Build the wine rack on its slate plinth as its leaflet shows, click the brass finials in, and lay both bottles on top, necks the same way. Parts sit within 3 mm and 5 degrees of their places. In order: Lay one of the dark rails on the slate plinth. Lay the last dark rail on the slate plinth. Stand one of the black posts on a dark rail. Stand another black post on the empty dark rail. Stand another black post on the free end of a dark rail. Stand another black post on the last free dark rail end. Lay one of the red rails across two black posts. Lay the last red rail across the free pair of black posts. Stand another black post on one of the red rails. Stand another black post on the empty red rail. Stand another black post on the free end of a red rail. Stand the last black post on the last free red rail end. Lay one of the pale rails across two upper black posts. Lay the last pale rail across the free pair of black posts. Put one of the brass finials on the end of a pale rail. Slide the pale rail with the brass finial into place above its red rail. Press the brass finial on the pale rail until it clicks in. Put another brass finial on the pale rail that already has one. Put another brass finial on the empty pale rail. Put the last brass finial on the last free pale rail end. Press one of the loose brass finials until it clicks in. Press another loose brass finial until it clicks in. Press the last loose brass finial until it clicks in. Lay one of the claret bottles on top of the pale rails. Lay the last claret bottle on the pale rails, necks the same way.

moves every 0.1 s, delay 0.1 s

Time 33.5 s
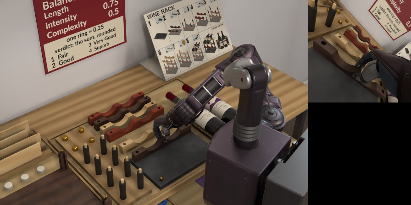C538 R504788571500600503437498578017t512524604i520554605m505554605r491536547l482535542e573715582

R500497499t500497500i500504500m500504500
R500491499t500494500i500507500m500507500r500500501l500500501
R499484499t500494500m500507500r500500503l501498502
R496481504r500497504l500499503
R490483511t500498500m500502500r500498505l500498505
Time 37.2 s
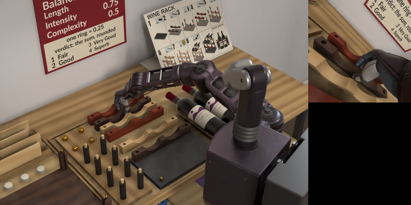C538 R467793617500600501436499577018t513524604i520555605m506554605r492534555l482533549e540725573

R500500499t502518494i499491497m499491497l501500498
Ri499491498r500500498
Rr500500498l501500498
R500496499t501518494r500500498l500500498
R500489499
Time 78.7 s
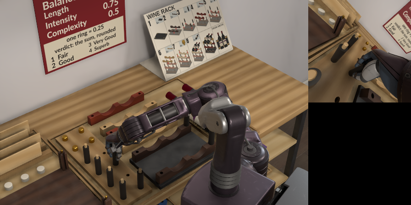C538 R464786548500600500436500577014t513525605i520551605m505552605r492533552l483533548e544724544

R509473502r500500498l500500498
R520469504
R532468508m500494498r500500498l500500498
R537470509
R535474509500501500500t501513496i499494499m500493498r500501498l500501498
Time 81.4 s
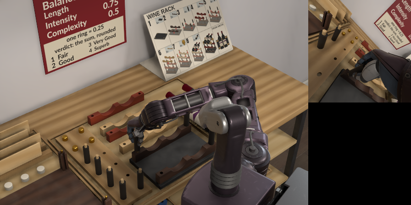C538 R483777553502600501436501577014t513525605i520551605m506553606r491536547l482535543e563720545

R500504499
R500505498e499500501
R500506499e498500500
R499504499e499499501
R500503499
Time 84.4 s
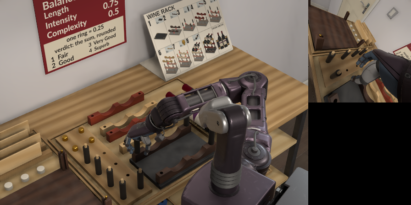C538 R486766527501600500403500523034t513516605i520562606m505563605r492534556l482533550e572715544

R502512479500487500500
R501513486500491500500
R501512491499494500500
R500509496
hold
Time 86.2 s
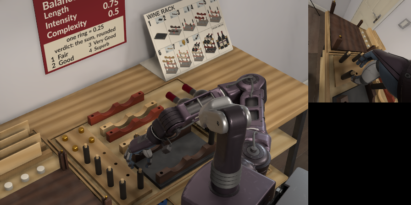C538 R486773521500600500400500509034t513516605i520562606m505563605r492533556l482532550e571719544

R500528498
R500529499
R500527499t500506500i500494500m500495500
R500519499
R500513499t500506500i500494500m500495500
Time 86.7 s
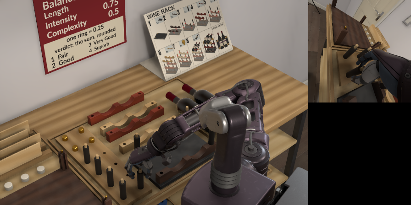C538 R486786520500600500400500509029t513518605i520559606m505560605r492533556l482532550e569724544

R500506499t500506500i500494500m500494500
Rt500505500i500494500m500495500
Rt500505500i500494500m500494500
Rt500501500i500493500m500497500
Rt500506498i499497499m500498499
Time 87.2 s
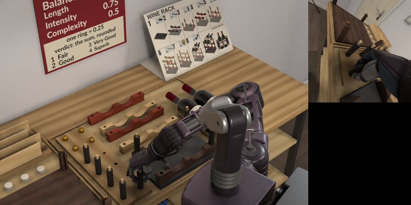C538 R486788520500600500400500509016t513524605i521552606m505554606r492533556l482532550e569725544

Rt501513496i499496498m500496498r500500498l500501499
Rt502519494i498495497m500494497l501500498
Ri498493497m499493497r500500497
Rt501516495i498491497m499492496l501501498
R499496499r500500498l501500498
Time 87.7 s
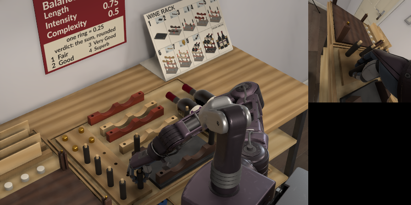C538 R486788520500600500400500509013t513526605i520551605m505554606r492533553l482533548e569725544

R499489499m500492497r500500498
R502480500r500500498l500500498
R508473503
R518469507r500500498l500500498
R529467511
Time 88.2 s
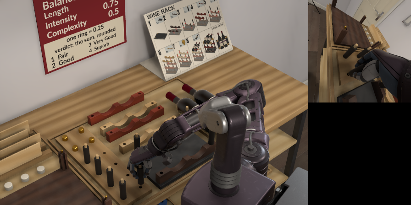C538 R488780521500600500400500509013t513526605i520551605m505553605r492533551l482533545e574721543

R534470513
R532475512r500501498l500501499
R524486509
R515500506
R507511503
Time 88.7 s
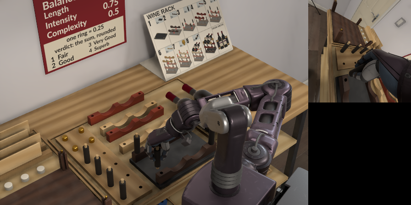C538 R502769527500600501400500509013t513526605i520551605m505553605r492534548l482534544e591719537

R503516501
R500513499r499501499l500501499
hold
hold
R500500499
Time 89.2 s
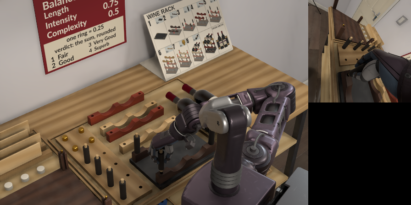C538 R503774528500600500400500509013t513526605i520551605m505553605r491535547l482535543e592720537

Rr500501500
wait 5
R499500499
R499502499
R499504499499501500500
R499504499
R499503499
R499502499
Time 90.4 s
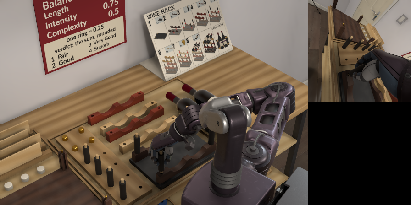C538 R503776528500600499400500510013t513526605i520551605m505553605r491536547l482535543e591721537

R500502499
R500502499
R500503499
R499504499
R499506499
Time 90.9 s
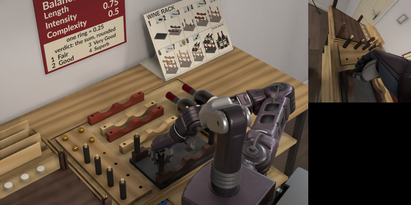C538 R503777528500600499400500510013t513526605i520551605m505553605r491536547l482535543e591721537

R499506499t500515495
R499505499
hold
hold
hold
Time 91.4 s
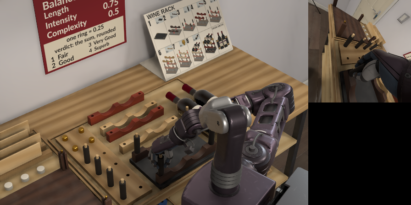C538 R503779528500600499400500510013t512526605i520550605m505553605r491536547l482535543e591721538

R500499499500499500500t500508498i499496499m500496499
Rt501500500i500500501m500499500
R499499499t500498500i500502500m500502500
R499498499t500496500i500504500m500504500
R499491499t500491499i500511499m500510499r500500501l500500501
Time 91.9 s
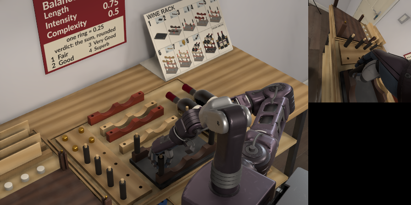C538 R503779528500600499400500509018t512523605i520553606m505556606r491536547l482535543e591721538

R500482499r500499504l501498502
R500470499t500494500m500505500r500499503l500498504
R500462499t500498500i500502500m501500500r500499505l500499503
R499463503500501500500r500499504l500500502
R499472509500503500500t500502500r500499505l501500504
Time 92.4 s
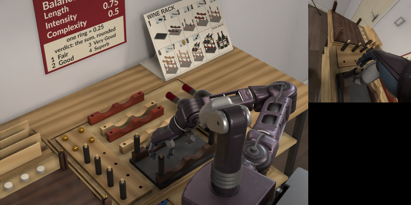C538 R503765528500600499400500509034t512516604i520562605m505562605r492534553l482533546e592719537

R499489523500507499500t501507499i500498499m500498499r500500502
R500503536500511500500t500503500i500498500m500497500r500500502
R500514549500514500500t500504500i500497500m500497500r500501500
R500518556501516500500t500498500i500501500m500501500r500500501
R497520559501517499500t500505499i500498499m500498499r500500499
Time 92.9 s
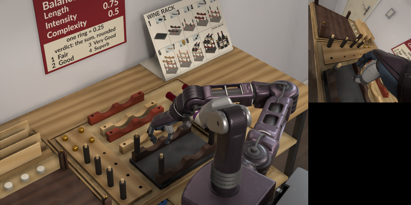C538 R503766547500600499404500527026t513520604i520560605m506560605r492534555l482533550e592719537

R493520558501517500500t500499500i500500501m499500500r500499500
R488520558501517500500i500500501m500499501
R484520556501517500500t500497501
R478520555501517500500
R473520553501517500500r500501500
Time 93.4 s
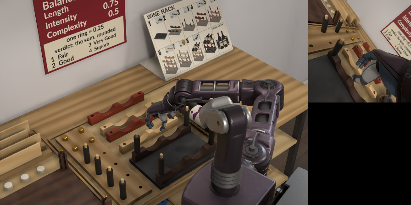C538 R498776574500600499415501553028t513519604i520560606m505559606r492533555l482533550e580721542

R468520551501518500500e445497512
R466519548501517500500e441498508
R468515542502515500500
R473514536502513500500
R480509526502510500500
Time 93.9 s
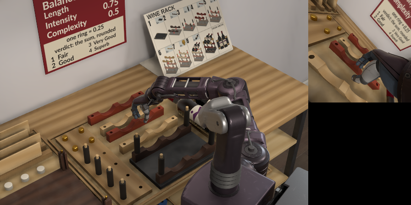C538 R483785597501600499432501573028t513519605i520560606m506559606r492534556l482533550e554723545

R487506516501506500500
R493503507501503500500
hold
hold
hold
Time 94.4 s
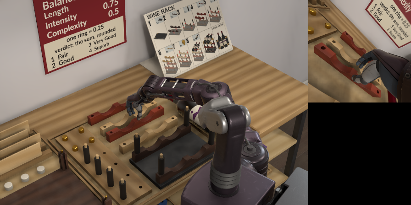C538 R480787601501600500436501577028t513519605i520560606m506559606r492534556l482533550e546725544

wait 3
R500498498
hold
hold
R501499498
hold
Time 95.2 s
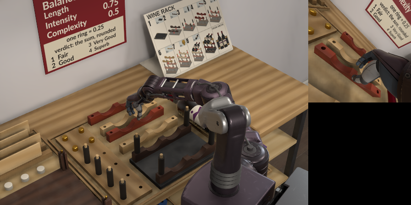C538 R480786601501600500436501577028t513519605i520560606m506559606r492534556l482533550e546725544

hold
R501505498500500501500
R501511498
R502514498
R501511499
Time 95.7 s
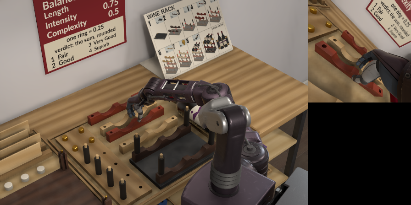C538 R480790601500600500436500577028t513519605i520560606m506559606r492534556l482533550e546727544

R501506499
R500503498
R501501497
R502501496
R502502498501501500500
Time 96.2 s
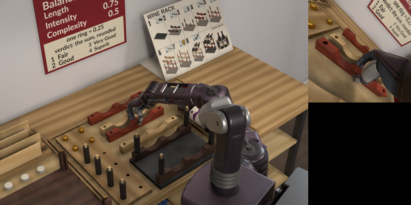C538 R481792601500600500436500577028t513519605i520560606m506559606r492534556l482533550e547728544

R501502498m500500499
R500502498
hold
R500500499
Rt500505500i500493499m500501500
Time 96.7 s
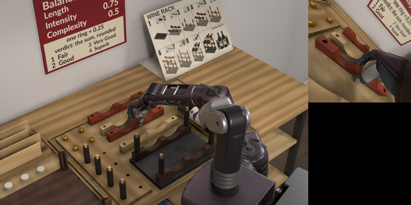C538 R481793601500600500437499577028t513519605i520560606m506560605r492534556l482533550e547728544

R500499499
Rt500505500i500493500
R500499499t500505500i500501500
Rt500504499i499498499m500498500
Rt501511497i499493498m500495499r500500498l500500498
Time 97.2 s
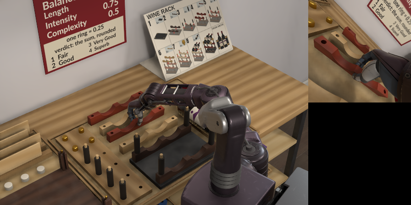C538 R481793601500600500437500577021t513524605i520557606m506560605r492534556l482533550e546728544

Rt501516494i498488496m499492497
Rt502516494r500500497
Rt502517494i498487496m499493498l501500498
Rr500500498
Rr500500498l501500498
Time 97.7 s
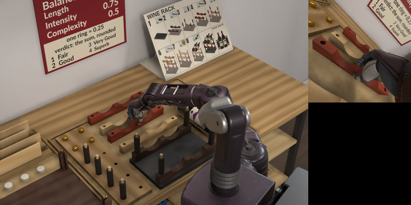C538 R481794601500600500437500577017t512526604i520555605m505556604r492534552l483533547e546728544

Rm500494498r500500498l500500498
hold
Rr500500498l500500498
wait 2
R500492498r500501498l500501499
R500484498
R502473496
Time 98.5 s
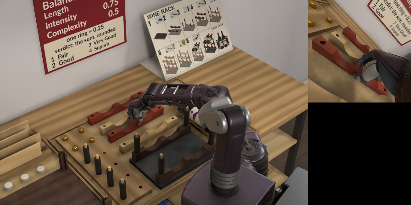C538 R481792601500600500437500577017t512526604i520555605m505556604r492534548l482534544e547727544

R505465493
R512459484
R519458475499500500500r499501499l500501499
R525459468
R527461465
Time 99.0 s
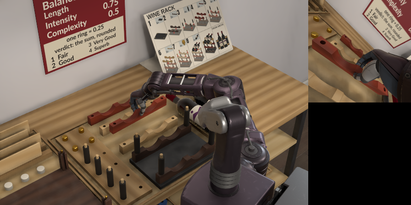C538 R486775594500600500437500577017t512526604i520555605m505556604r492535547l482535543e562718545

R528462465
R527463465
R526465467
R524467468
R520473473
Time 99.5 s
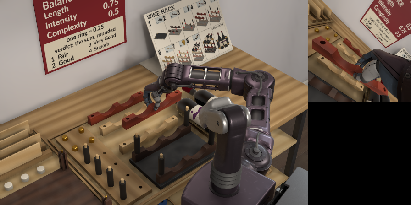C538 R499758579499600500437499577017t512526604i520555605m505556604r491535547l482535543e581714541

R516481478
R510496486499500499500
R506508491
R502514496
R501513498
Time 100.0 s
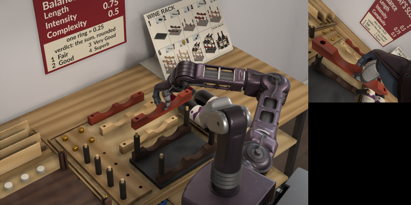C538 R505754571500600500437500578017t512526604i520555605m505556604r491535547l482535543e586715539

R500508499
hold
hold
hold
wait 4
R499499498500501499500e498494500
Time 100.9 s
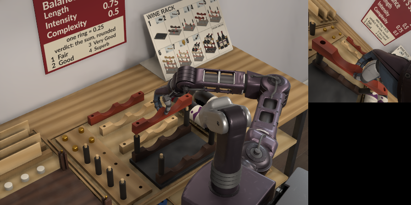C538 R505757571500600499437501578017t512526604i520555605m505556604r491535547l482535543e586715539

R498499498499502498500e497494501
R498501499498503498500
R498503499498503497500
R499502499
hold
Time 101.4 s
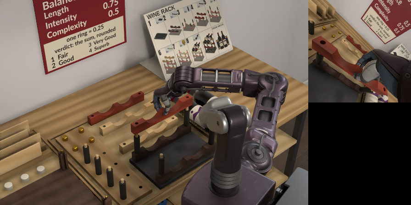C538 R505758571503600497440504580017t512526604i520555605m505556604r491535547l482535543e584713540

hold
hold
hold
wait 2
R500500499
R500501499t504517494i498487496r500501500
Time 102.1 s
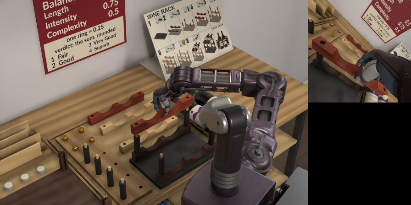C538 R505758571504600497440505580017t512526604i520555605m505556604r491535547l482535543e584713540

R500503499
R500504499
R500504499
R500504499
R500504499
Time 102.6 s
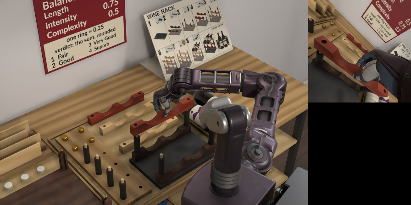C538 R505760571503600497440504580017t513526604i519555605m505556604r491536547l482535543e584714540

R500499499
hold
hold
hold
Rt502517495
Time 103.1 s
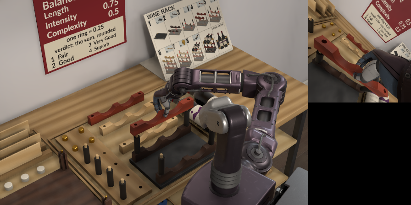C538 R505760571504600497440505580017t513526604i519555605m505556604r491536547l482535543e584714540

hold
hold
R500498499
R500497499500499500500
R500497499500497501500
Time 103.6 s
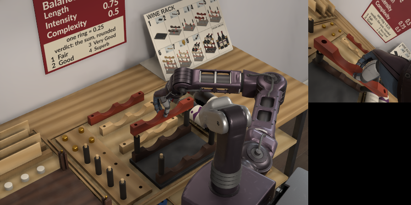C538 R505759571504600497440505580017t513525604i519555605m505555604r491536547l482535543e584714540

R500498499500496501500
R500500499
R500502499
R499504498
R499505498
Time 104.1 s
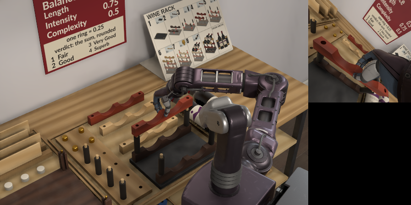C538 R505760571503600497437504577017t512525604i519554605m505555604r491536547l482535543e585714540

R500499499
hold
hold
hold
hold
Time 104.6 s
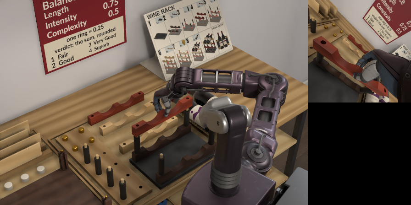C538 R505760571503600497437504577017t512525604i519554605m505555604r491536547l482535543e585714540

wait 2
R499498498
R499497498
R499497498500501500500t502517494m500496499
R499498498500502500500
R499500499
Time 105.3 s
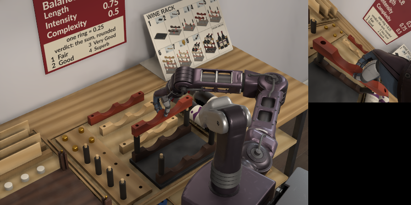C538 R505759571503600497437504578017t512525604i519554605m505556604r491536547l482535543e585714540

R499502499
R500504499
R500504499
R500499499
hold
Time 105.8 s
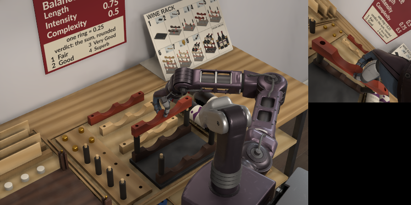C538 R505760571503600497438504579017t512525604i519554605m505556604r491536547l482535543e584714540

hold
hold
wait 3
R500498499
R501497499500501500500
R501497499500502501500
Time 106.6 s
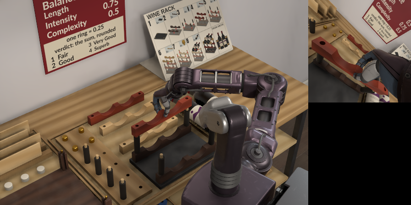C538 R505759571503600497438504579017t512525604i519554605m505556604r491536547l482535543e585714540

R500498498500503501500
R500500498
R500502498
R500503499
R500504499
